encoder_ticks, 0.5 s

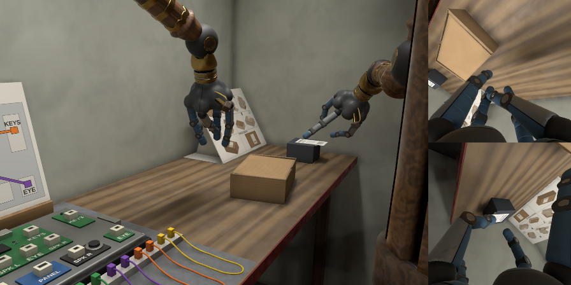R joints -4 10 52 86 25 -61 -64, 661 -585 160, 68 -5 -73, 73 16 67, 29, tips 0 -25 179, 145 0 158, 0 24 179, -146 0 157. L joints 18 72 -123 88 55 -42 39, 646 -72 180, 21 -27 -94, -58 74 -34, 0, tips 0 -27 161, 32 -5 189, -1 -35 190, -32 -3 189. Torso joints 618. Base. Camera -224 484 401, 82 -53 -22, -54 -84 1
2002,2158,2641,3021,2333,1349,1321,29,0,-25,179,145,0,158,0,24,179,-146,0,157,2255,2867,652,3051,2672,1571,2494,0,0,-27,161,32,-5,189,-1,-35,190,-32,-3,189,618,0,0,2048

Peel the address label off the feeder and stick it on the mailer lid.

2021,2214,2719,2900,2381,1518,1374,29,0,-25,179,146,0,158,0,24,179,-146,0,157,2255,2867,652,3051,2672,1571,2494,0,0,-28,160,32,-5,189,-1,-33,189,-32,-3,189,617,0,0,2048
